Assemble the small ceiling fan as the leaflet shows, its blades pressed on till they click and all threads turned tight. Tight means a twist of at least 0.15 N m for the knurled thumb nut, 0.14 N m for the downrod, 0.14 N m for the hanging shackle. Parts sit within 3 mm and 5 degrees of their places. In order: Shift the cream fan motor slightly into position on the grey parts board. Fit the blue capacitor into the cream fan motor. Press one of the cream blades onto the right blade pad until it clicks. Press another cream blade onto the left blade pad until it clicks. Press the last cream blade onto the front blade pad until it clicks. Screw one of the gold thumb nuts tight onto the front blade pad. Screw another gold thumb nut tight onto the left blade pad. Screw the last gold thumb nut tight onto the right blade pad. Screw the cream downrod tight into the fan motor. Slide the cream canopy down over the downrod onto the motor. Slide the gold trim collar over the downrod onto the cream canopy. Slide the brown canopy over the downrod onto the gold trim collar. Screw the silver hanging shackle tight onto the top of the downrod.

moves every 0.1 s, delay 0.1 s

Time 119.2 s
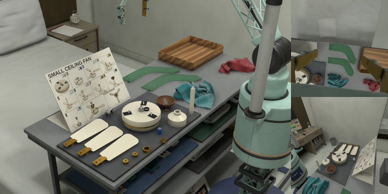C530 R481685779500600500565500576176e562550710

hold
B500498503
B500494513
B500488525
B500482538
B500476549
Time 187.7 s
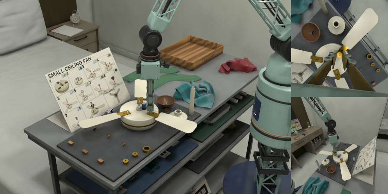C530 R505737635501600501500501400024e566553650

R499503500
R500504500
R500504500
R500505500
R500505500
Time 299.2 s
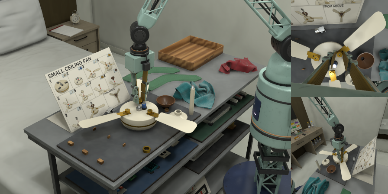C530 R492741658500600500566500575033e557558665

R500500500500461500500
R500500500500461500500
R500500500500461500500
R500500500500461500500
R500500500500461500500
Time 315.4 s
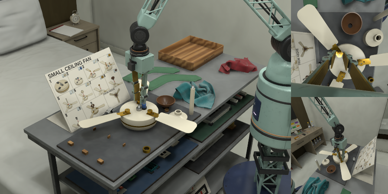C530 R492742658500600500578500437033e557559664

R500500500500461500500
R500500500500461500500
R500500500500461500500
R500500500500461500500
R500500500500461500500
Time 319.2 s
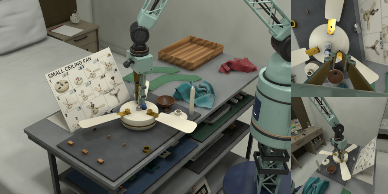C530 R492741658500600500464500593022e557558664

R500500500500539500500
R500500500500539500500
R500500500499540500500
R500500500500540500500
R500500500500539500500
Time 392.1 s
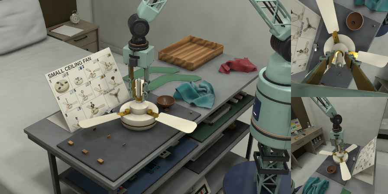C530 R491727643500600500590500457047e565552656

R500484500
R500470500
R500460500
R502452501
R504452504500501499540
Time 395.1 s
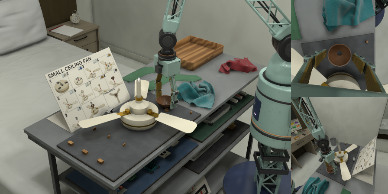C530 R525755676500600500557500418115e558557676

hold
R501500500500500500468
hold
hold
hold
hold
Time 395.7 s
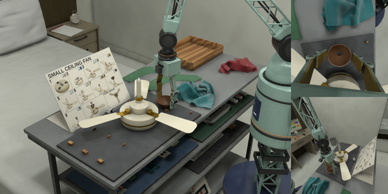C530 R525755676500600500557500418097e558557676

hold
hold
hold
R500498500
R500494500
R499489500
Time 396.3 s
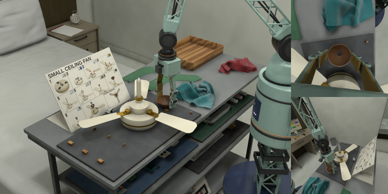C530 R525754676500600500557500418096e559556676

R498484498
R495475495
R491465491
R485457486
R480452481
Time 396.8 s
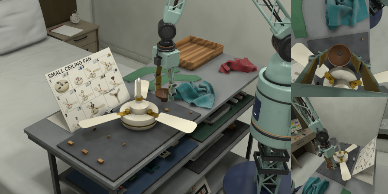C530 R521738672499600500557500418096e571546673

R478448478
R476446477
R475445477
R475445477
R475446476
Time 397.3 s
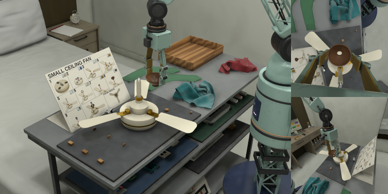C530 R509708660500600501557501418096e587536667

R474447476
R473453475
R472460474
R475477476
R480493481
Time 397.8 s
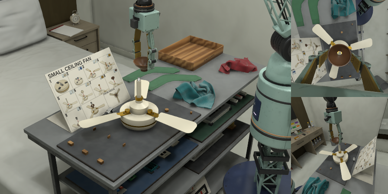C530 R495685646501600501557500418096e591534662

R487509488
R493516494
R497517498
R500511499
R501505500
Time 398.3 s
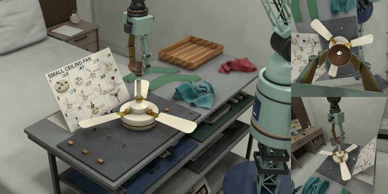C530 R491691643500600500557500418096e585537660

R500502500
hold
hold
R500501500
R500502500
R500504500
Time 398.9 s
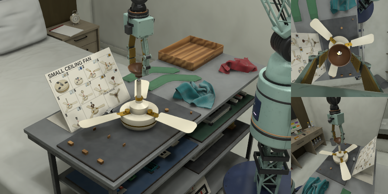C530 R491692643500600500557500418096e585537660

R500504500
R500505500
R500505500
R500505500
R500505500
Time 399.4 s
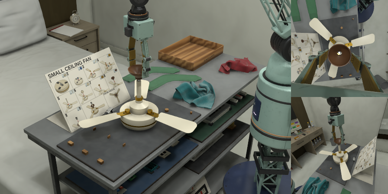C530 R491695643500600500557500418096e584538660

R500505500
R500504500
R500504500
R500504500
R500505500
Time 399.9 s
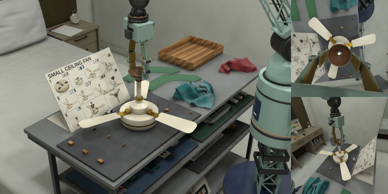C530 R491697643500600500557500418096e582539659

R500505500
R500505500
R500504500
R500503500
hold
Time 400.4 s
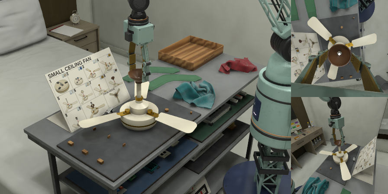C530 R491700643500600500557500418096e581540659

hold
hold
R500510500
R500520500
R499527500
R500527500
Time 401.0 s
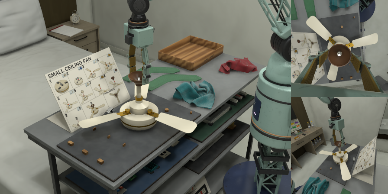C530 R491706643500600500557500418096e577543658

R501529500
R501528500
R500518500
R500509500
hold
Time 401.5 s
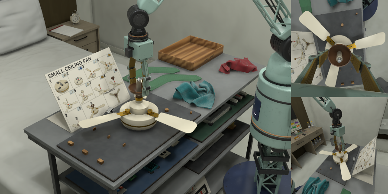C530 R491719643500600500557500418096e570548657

hold
hold
R500500500500500500513
hold
hold
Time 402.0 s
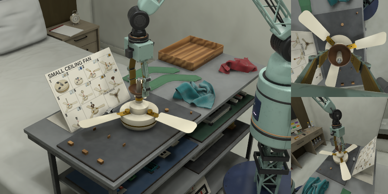C530 R491719643500600500557500418102e570548657

hold
hold
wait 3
R500493500
R500483500
R500471500
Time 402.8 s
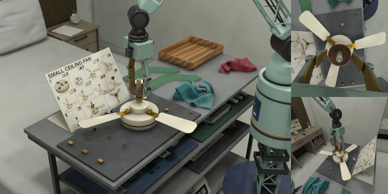C530 R491715643500600500557500418110e572546658

R499463501500498500460
R496459502499493500460
R492461504498487500460
R488471507498479501460
R485482509497472502460
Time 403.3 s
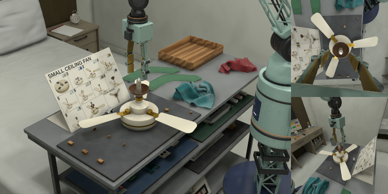C530 R488696644498600497572500431072e582539661

R484493510497469503464
R483500510497469504500
R486506508497469504500
R487510508497469505500
R488514507498469506500
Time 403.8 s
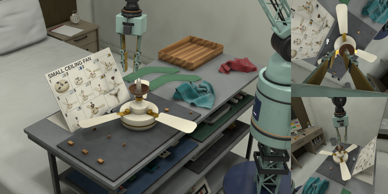C530 R479697649495599489599503489036e578541667

R489516506498470507500
R489517505498470507500
R490517506498470507500
R490517507498471508500
R491517506499472508500
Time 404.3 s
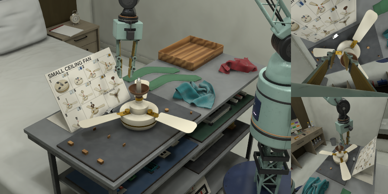C530 R474705652492598482591515540036e571546671

R491517505499472509500
R491518505499472509500
R492517506499472509500
R492517505500473509500
R492517505500473510500
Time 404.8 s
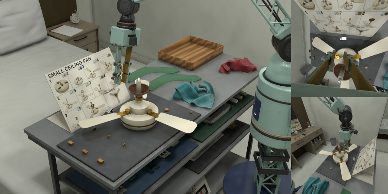C530 R469716655488596475550528582036e564551675

R492517505500473510500
R492517505500473510500
R491518505501472511500
R491517505501473512500
R492517505501474512500
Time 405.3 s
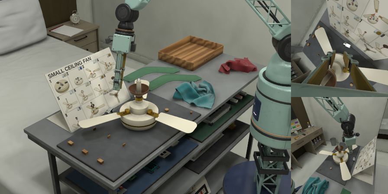C530 R465724657485594469501532595036e557558680

R492517505501474512500
R492516505501474512500
R492516505501475512500
R492516504501475513500
R492516504502475513500
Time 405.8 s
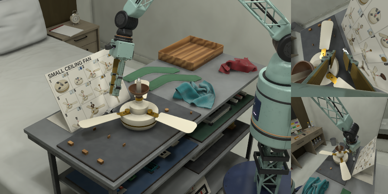C530 R460733660482591462449524583036e550565685

R492517505502476513500
R493518505502476513500
R493519505502476514500
R493518504502480512500
R495516503501486509500
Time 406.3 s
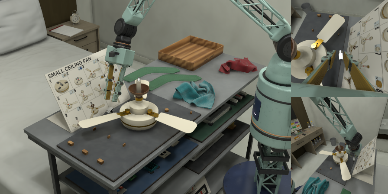C530 R456743662479588457415505552036e543574690

R497512502501492506500
R499509501
R500504500500499501500
R500502500
hold
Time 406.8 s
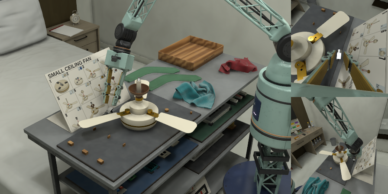C530 R455748663478587455411500545036e541577692

hold
hold
R500505500
R501513501
R501522501
R501526500
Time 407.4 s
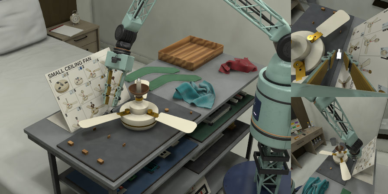C530 R455751663478587455411501545036e538581692

R500520500
R500510500
hold
R500501500
hold
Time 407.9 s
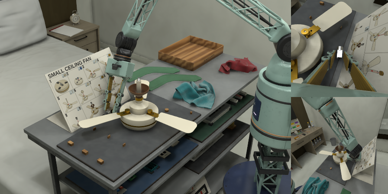C530 R456759663478587455411501545036e535585693

hold
R500500500500499500473
hold
hold
hold
hold
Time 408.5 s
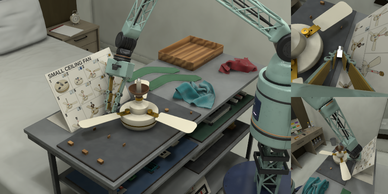C530 R456759663478587455410500544021e535585693

hold
hold
R499497500
R500494500
R500490500
R501487499501500500500
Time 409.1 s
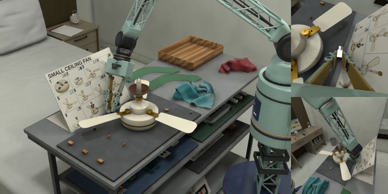C530 R455757663478587455410500544021e536583693

R502482498503500498500
R504478497505500497500
R506475496508500494500
R508475494511500492500
R508475493513500491500
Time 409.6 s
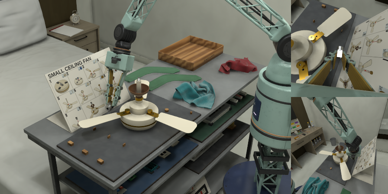C530 R458746661483591463411501545021e543573685

R508475494514501492500
R509474493515501491500
R510472492516500490500
R511469492518500489500
R513462490521501487500
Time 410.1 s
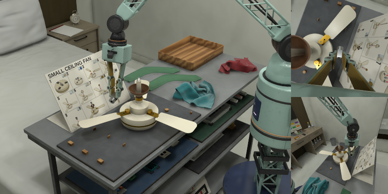C530 R463731658497599487411503546021e550565669

R516455488525502485500
R517452487528501484500
R518451487529501483500
R519451486530502482500
R521452484530502482500
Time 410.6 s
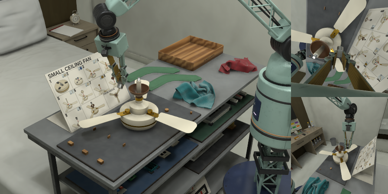C530 R473703651524591535414503551021e552567646

R524457481530501482500
R527462479530501482500
R526475479527501484500
R522490482522501487500
R516504488515501490500
